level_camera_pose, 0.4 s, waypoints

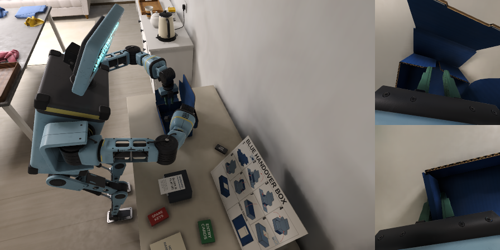R -49 976 762, -30 95 -10, -31 0 95, 16. L -91 914 994, 2 100 0, 91 -2 41, 27. Base. Camera 997, 2 75 66, 100 -3 0
R488744440470595490469500595016 L477729499502600500591498541027 B500500500

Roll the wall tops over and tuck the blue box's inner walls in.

R487746440465593488470501595009 L475721501500600500584500554031
